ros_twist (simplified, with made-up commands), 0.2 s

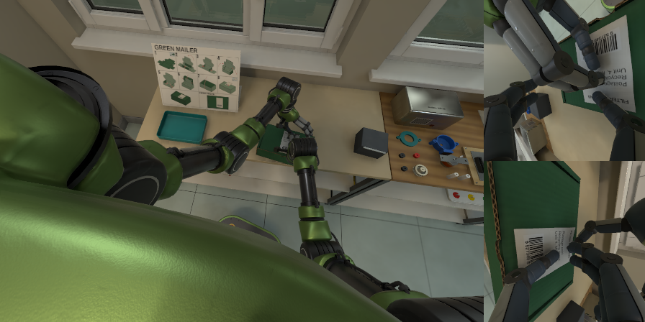R 572 11 104, 74 26 -62, 58 21 79, 14, tips 0 -16 146, 12 15 147, -12 15 147. L 608 -14 130, -16 -72 -68, 18 66 -73, 83, tips 0 52 145, 12 -48 147, -12 -48 147. Base. Camera 82 24 909, 35 17 -92, 43 -90 0

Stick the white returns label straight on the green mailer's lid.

right_twist: {linear: {x: -0.029, y: 0.000, z: -0.018}, angular: {x: 0.00, y: 0.00, z: 0.00}}
right_gripper: {position: 0.014}
right_thumb: {thumb_x: 0.000, thumb_y: 0.000, thumb_z: 0.000}
right_index: {index_x: 0.000, index_y: 0.000, index_z: 0.000}
right_middle: {middle_x: 0.000, middle_y: 0.000, middle_z: 0.000}
left_twist: {linear: {x: 0.000, y: 0.000, z: 0.000}, angular: {x: 0.00, y: 0.00, z: 0.00}}
left_gripper: {position: 0.109}
left_thumb: {thumb_x: 0.000, thumb_y: -0.008, thumb_z: 0.007}
left_index: {index_x: 0.000, index_y: 0.000, index_z: 0.000}
left_middle: {middle_x: 0.000, middle_y: 0.000, middle_z: 0.000}
cmd_vel: {linear: {x: 0.000, y: 0.000}, angular: {z: 0.00}}
